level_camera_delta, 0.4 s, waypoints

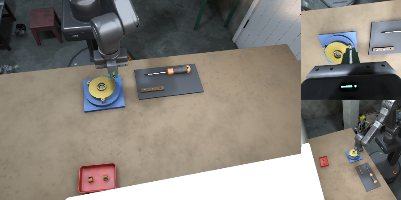R -103 657 460, 0 100 0, 98 0 17, 7. Base. Camera 750, 5 88 47, 100 -6 0

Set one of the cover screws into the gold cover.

R493507501500486500493 B500500500
